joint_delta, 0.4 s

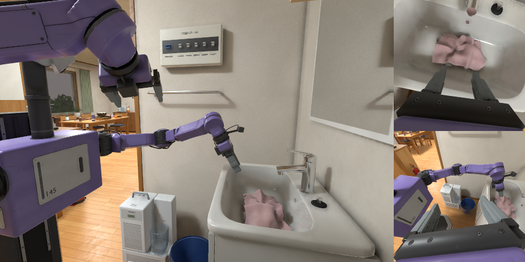R joints 154 29 44 76 50 -101 129, 448 -56 1207, -23 83 -50, 93 33 13, 94. L joints 88 43 112 75 35 103 1, 688 292 924, 48 4 -88, 7 -100 0, 60. Torso joints 583. Camera 705 -500 1203, -23 96 -16, 97 23 0

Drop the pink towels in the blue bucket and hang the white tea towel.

R500500500501500500500500 L438443504315520374479500
